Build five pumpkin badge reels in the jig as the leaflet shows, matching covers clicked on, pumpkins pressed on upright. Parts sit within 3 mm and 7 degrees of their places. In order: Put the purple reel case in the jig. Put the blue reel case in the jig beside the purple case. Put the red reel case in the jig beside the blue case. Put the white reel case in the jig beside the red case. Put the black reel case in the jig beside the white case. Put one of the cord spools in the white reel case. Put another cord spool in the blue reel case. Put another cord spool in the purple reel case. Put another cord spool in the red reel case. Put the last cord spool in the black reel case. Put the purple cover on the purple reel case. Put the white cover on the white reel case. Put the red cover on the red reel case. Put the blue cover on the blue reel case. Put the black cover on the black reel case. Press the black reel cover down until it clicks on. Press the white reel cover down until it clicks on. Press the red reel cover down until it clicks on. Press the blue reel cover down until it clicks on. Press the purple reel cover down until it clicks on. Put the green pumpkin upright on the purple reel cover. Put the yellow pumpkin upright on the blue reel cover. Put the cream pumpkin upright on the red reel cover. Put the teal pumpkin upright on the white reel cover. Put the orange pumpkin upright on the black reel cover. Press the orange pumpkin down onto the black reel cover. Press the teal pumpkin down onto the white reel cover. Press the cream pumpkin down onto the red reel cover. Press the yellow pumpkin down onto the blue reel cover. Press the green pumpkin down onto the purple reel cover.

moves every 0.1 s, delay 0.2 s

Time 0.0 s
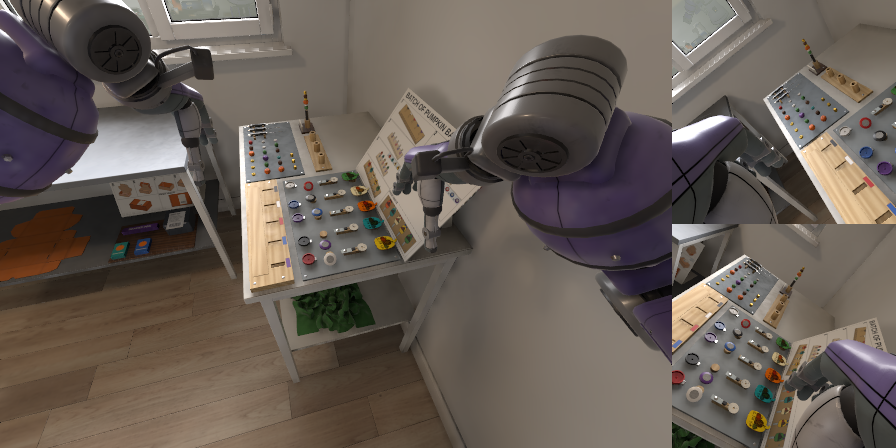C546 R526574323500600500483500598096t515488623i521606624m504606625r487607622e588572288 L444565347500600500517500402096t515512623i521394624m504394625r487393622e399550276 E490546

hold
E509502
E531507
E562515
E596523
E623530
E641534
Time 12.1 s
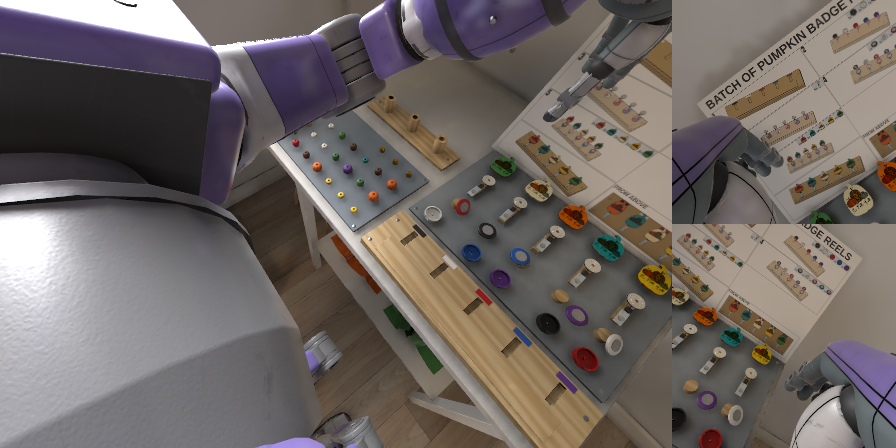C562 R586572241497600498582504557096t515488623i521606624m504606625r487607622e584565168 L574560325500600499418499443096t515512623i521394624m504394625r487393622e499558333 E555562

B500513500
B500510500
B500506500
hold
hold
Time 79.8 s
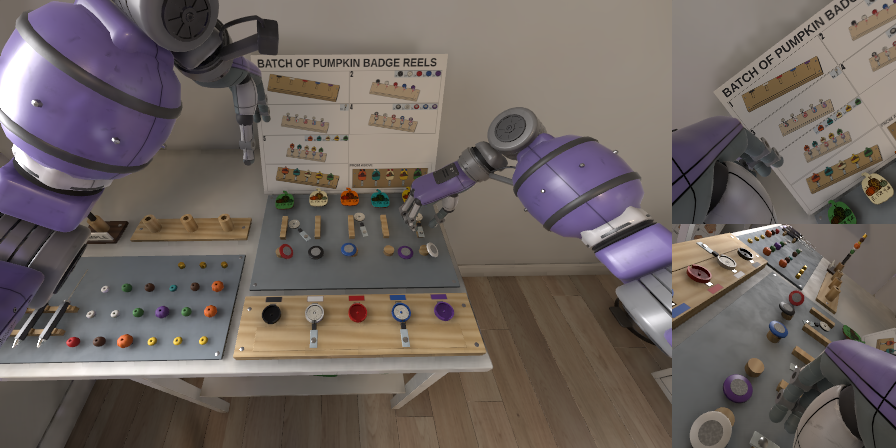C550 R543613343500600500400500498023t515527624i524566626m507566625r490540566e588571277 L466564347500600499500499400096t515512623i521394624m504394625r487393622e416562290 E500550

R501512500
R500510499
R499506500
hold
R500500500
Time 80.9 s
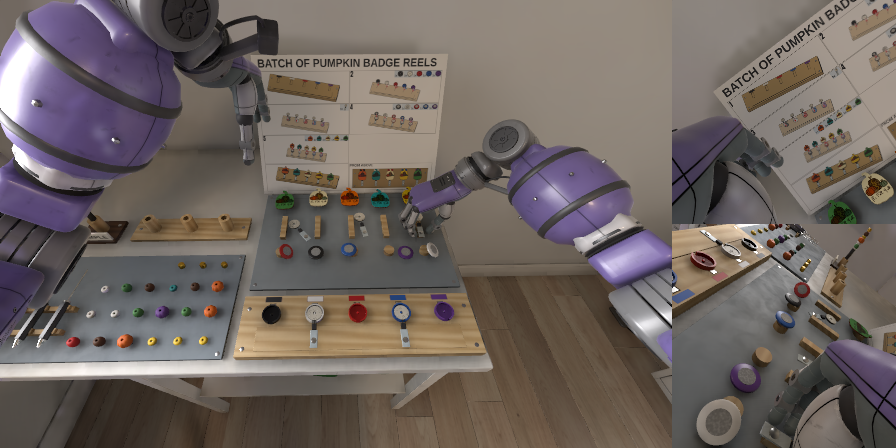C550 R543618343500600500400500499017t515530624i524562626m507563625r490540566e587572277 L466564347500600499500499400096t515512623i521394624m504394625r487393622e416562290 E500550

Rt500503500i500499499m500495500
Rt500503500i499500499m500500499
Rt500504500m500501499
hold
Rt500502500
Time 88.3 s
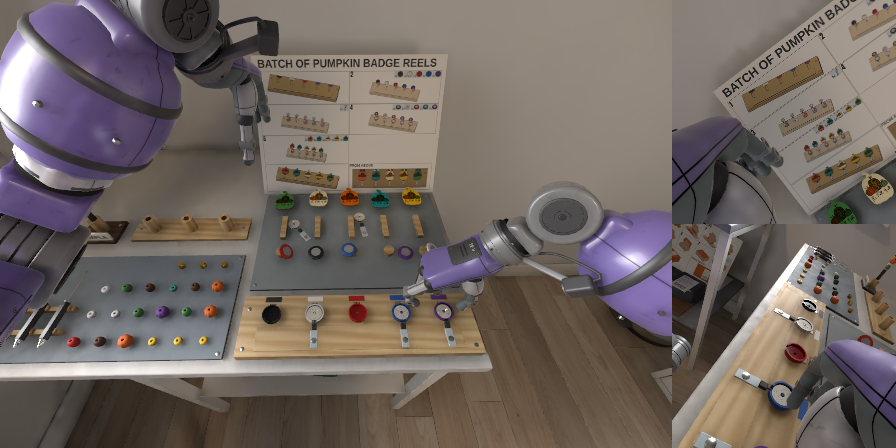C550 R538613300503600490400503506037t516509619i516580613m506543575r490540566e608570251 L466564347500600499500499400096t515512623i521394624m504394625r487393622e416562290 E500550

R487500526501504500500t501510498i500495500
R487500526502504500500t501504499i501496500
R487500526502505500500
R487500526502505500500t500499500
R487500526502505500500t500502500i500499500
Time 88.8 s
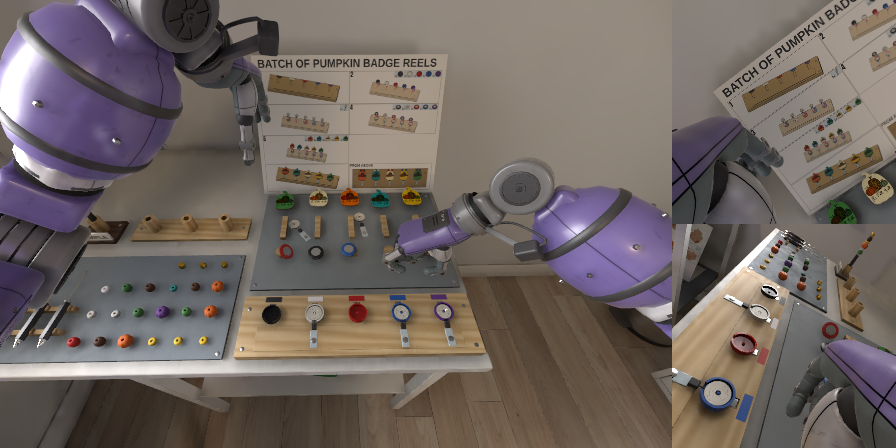C550 R531613314502600492401503514017t517524606i517569608m506543575r490540566e600575261 L466564347500600499500499400096t515512623i521394624m504394625r487393622e416562290 E500550

R487500527502505500500t500503500
R488499526502505501500t500502500i500499500
R487499527502505501500t500502500i500497499m500500498r500500499
R487500526502505500500i500499500m500500499r500500501
R487500526502505500500
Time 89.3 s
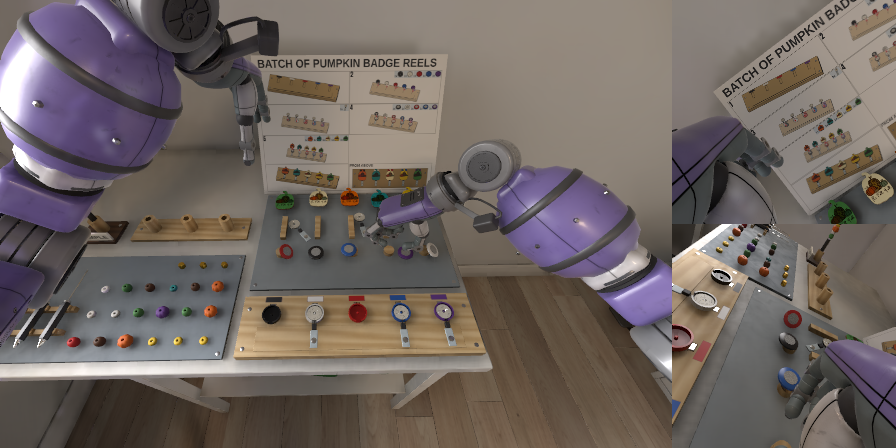C550 R524613328501600495403502523014t517526606i518567608m506543575r490540566e591576270 L466564347500600499500499400096t515512623i521394624m504394625r487393622e416562290 E500550

R488500526502504500500i500501500m500500501r500500501
R487499527502504500500
R487500526502505500500
R488501524502505500500
R490502522502505500500
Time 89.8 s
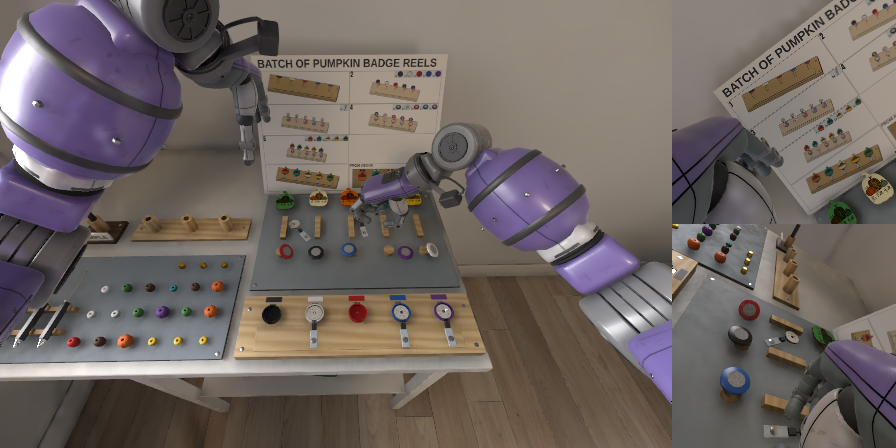C550 R517613343500600497405501531012t517527606i518566608m506543574r490540566e580576279 L466564347500600499500499400096t515512623i521394624m504394625r487393622e416562290 E500550

R491504519502505500500
R491504518502505500500
R493504513502504500500
hold
hold
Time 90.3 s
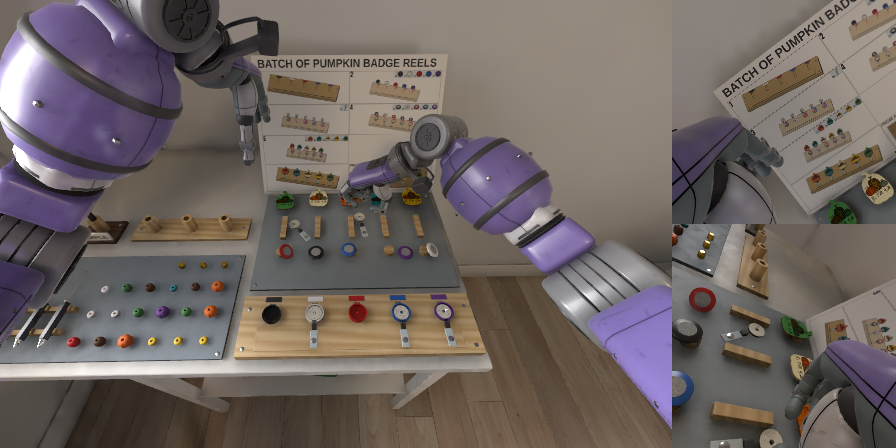C550 R512614354500600499408500539012t517527606i518566608m506543574r490540566e572575284 L466564347500600499500499400096t515512623i521394624m504394625r487393622e416562290 E500550

hold
hold
R500512500499500500500
R500523500
R500525499
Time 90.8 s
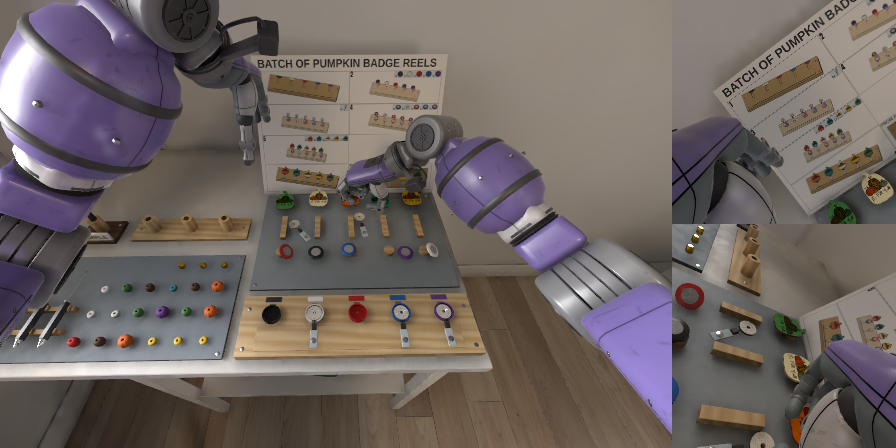C550 R511615356500600501409500541012t517527606i518566608m506543574r490540566e571575285 L466564347500600499500499400096t515512623i521394624m504394625r487393622e416562290 E500550

R500519499
R500511500
hold
hold
Rt501503500i500498500
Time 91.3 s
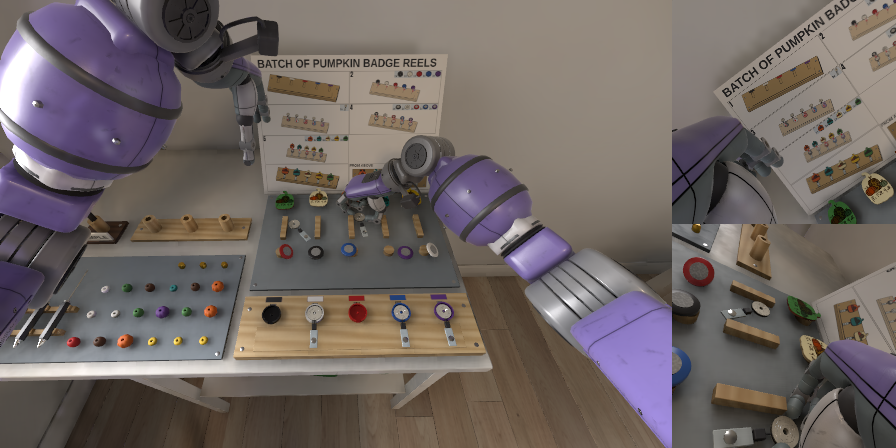C550 R511624356500600500409500541012t517527606i518566607m506543574r490540566e569578284 L466564347500600499500499400096t515512623i521394624m504394625r487393622e416562290 E500550

Rt500505500i500496501
hold
Rt500500499i500499500
Rt500502498i500498498m500500498r500500498
Rt501503498i501497498m500500497r500500497
Rt501504499m500500497
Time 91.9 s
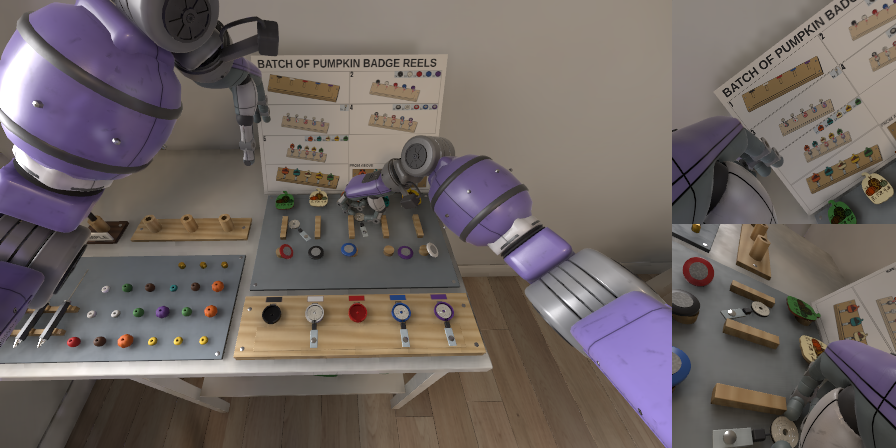C550 R511624356500600500409500541010t517529607i518564608m506543574r490540566e569578284 L466564347500600499500499400096t515512623i521394624m504394625r487393622e416562290 E500550

R500497500m500500497r500500497
R499493500i500496499m500500497r500500497
R499491500m500500497
R500491500m500500497r500500497
R500491501
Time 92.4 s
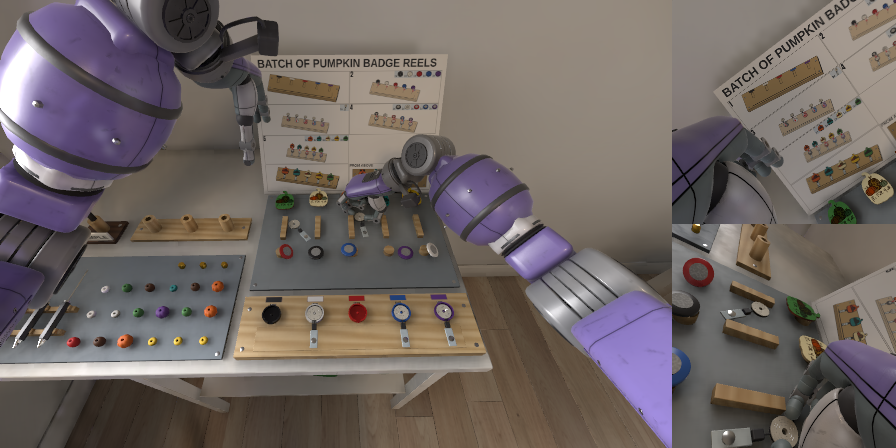C550 R511623355500600500409500541009t518529606i518564607m506543570r490540562e569578284 L466564347500600499500499400096t515512623i521394624m504394625r487393622e416562290 E500550

R500492501m500500497r500501498e503494504
R500495500
hold
Rm500501499r499501499
hold
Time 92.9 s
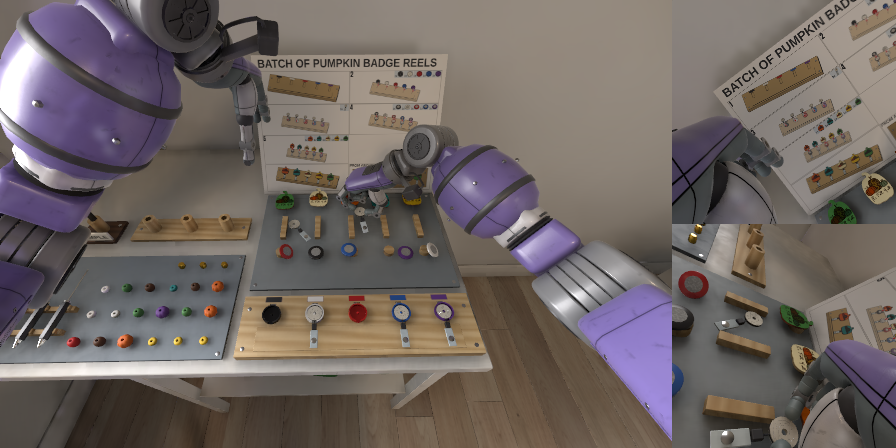C550 R511619356500600500409500541009t518529606i518564607m506543565r490541559e570576285 L466564347500600499500499400096t515512623i521394624m504394625r487393622e416562290 E500550

hold
R500498500
R500496500
R500495499
R501496495
R504498485
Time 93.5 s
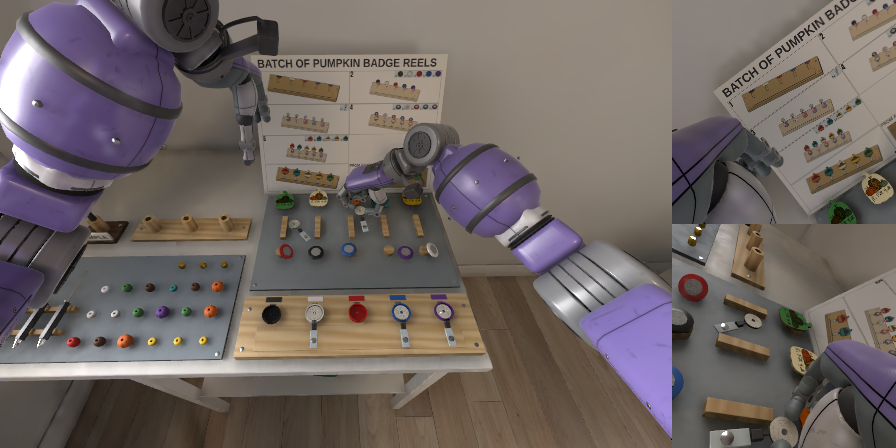C550 R511618355500600500409500541010t518529606i518564607m506544564r489542558e570575285 L466564347500600499500499400096t515512623i521394624m504394625r487393622e416562290 E500550

R506500473
R509501463
R509500459
R510500457
R509501459
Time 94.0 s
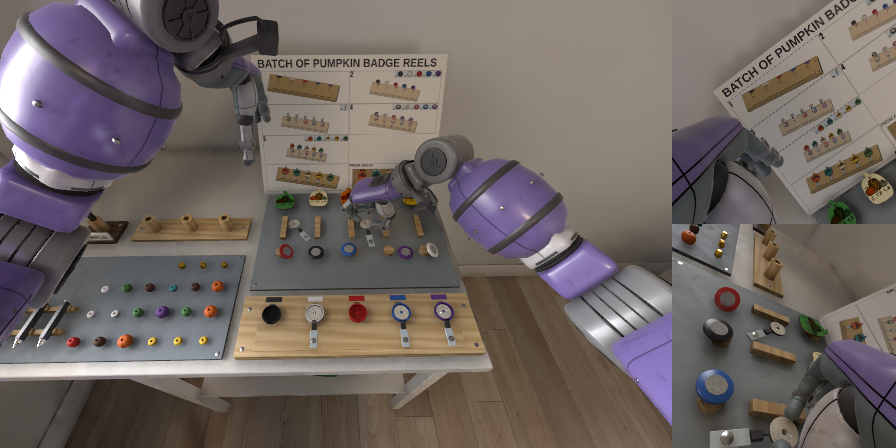C550 R514617343500600501409500541010t518529606i518564607m506544564r489542558e578578278 L466564347500600499500499400096t515512623i521394624m504394625r487393622e416562290 E500550

R508505463
R507509470
R504511483
R501512495
R500511499499499499500
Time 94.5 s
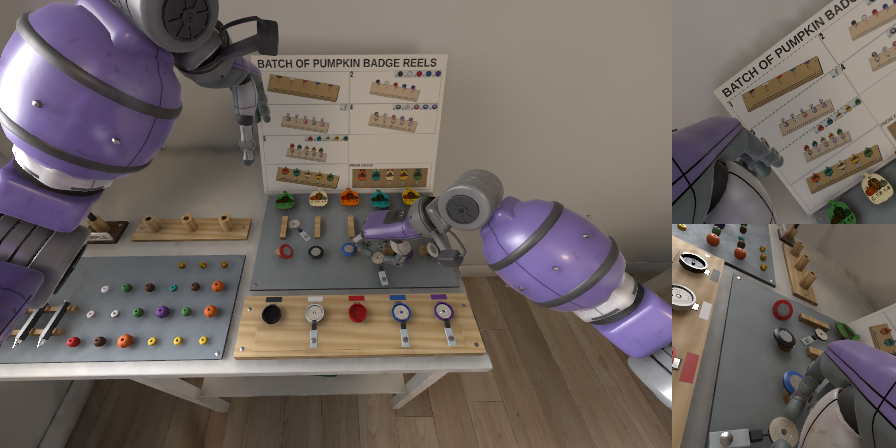C550 R518620324500600500409500541010t518529606i518564607m506544564r489542558e591581264 L466564347500600499500499400096t515512623i521394624m504394625r487393622e416562290 E500550

R500508500
R500504501
hold
hold
R500500500
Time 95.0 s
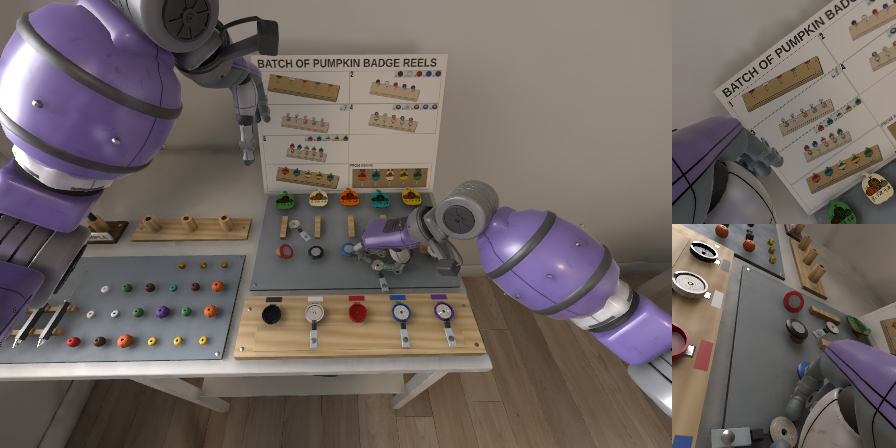C550 R518624324501600500409501541010t518529606i518564607m506544564r489542558e591582263 L466564347500600499500499400096t515512623i521394624m504394625r487393622e416562290 E500550

Rt499503499
Rt500501500i500499500
Rt500499500i500501500
Ri500502500
R500499500t500497500i500503500
R500495500t500496500i500504500m500499504r500499503
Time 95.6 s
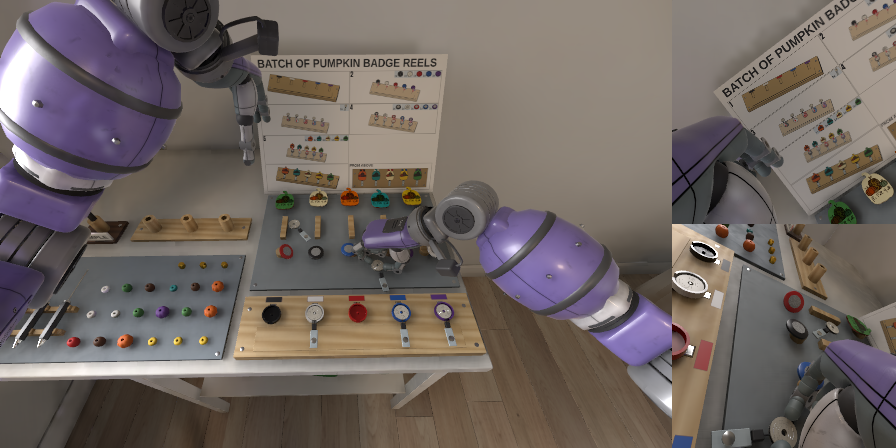C550 R518624324501600500409501541010t518529606i518565607m506544564r489542558e591582263 L466564347500600499500499400096t515512623i521394624m504394625r487393622e416562290 E500550

R500490500m500500506r500499505
R501488499m500499507r500499505
R501489497500499500500i499500500m500500506r501499505
R501494495500494500500
R501498494500488500500
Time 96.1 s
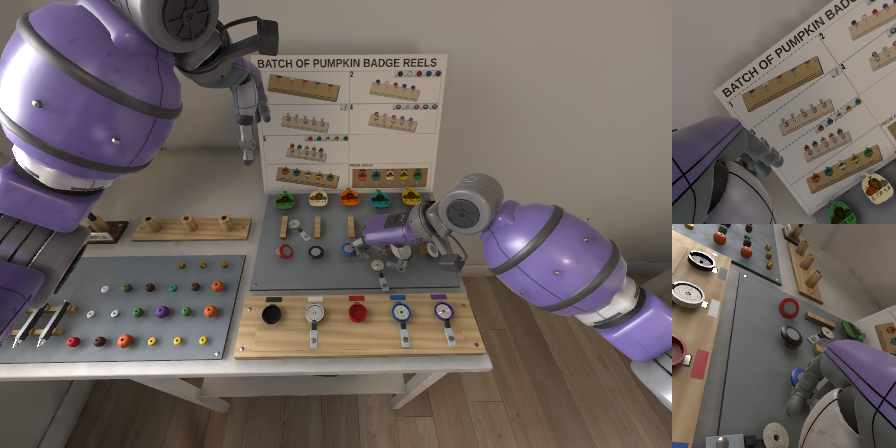C550 R518620323501600500409501540016t518525606i518569607m506543571r489541563e592581263 L466564347500600499500499400096t515512623i521394624m504394625r487393622e416562290 E500550

R501500493500484500500t499500500m500500501r500500501
R501500493500483501500
R501501492500484501500
R501501492500484500500
R501500492500484500500
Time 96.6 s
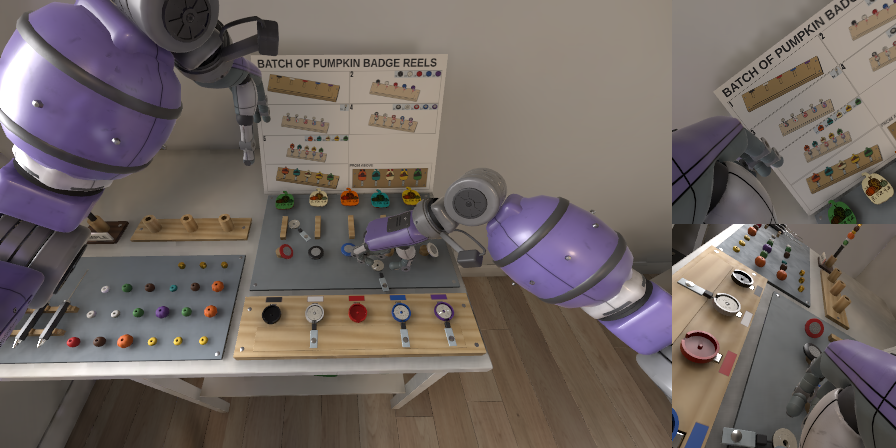C550 R519619320500600501402500518016t517525606i517569607m506543574r490540566e592580265 L466564347500600499500499400096t515512623i521394624m504394625r487393622e416562290 E500550

R501500493500485500500
R501501493500485500500
R501501494500485500500
R501500497500490500500
hold
